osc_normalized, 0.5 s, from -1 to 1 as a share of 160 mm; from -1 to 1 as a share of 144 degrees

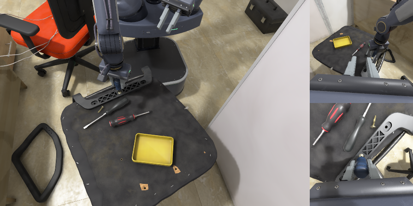R 450 -273 619, 0 0 -100, -50 -86 0, 30. L 399 -77 836, 56 -59 -57, -73 -69 0, 26. Camera 943 -277 1275, -48 17 -86, 25 97 6

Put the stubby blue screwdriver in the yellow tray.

[0.078, 0.019, 0.175, 0.002, -0.011, 0.022, 1.00, 0.000, 0.002, 0.000, 0.000, 0.000, 0.000, 0.52]
